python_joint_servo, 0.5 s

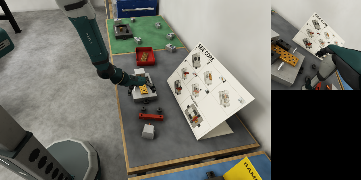R joints 69 75 94 -41 4, 288 -560 104, 13 -23 -96, 29 -92 26, 96, tips 15 -20 119, 21 101 125, 4 105 125. Torso joints 936. Base. Camera -272 -675 710, 67 18 -72, 26 -97 0
arm.servo_j([1.213, 1.315, 1.640, -0.722, 0.067])
arm.gripper.move(0.096)
arm.move_thumb(0.015, -0.020, 0.119)
arm.move_index(0.021, 0.101, 0.125)
arm.move_middle(0.004, 0.105, 0.125)
torso.move(0.936)
base.move(0.000, 0.000, 0.000)

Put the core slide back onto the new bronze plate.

arm.servo_j([1.420, 1.441, 1.668, -1.165, 0.018])
arm.gripper.move(0.077)
arm.move_thumb(0.015, -0.004, 0.125)
arm.move_index(0.021, 0.087, 0.126)
arm.move_middle(0.004, 0.089, 0.125)
